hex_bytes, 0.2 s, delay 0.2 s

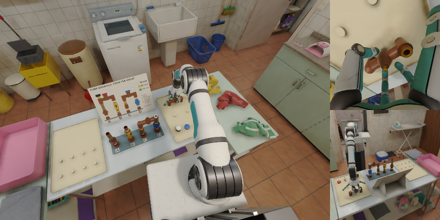R 89 918 749, 0 100 0, -38 0 93, 54, tips 0 -35 146, 113 -36 129, 20 28 146, -20 28 147, -112 -36 129. Base. Camera 978, 0 82 57, 100 0 0

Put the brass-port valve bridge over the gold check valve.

80780C80A800800800BEF8008208008008008007EC7E48018147E4801800800800800800800
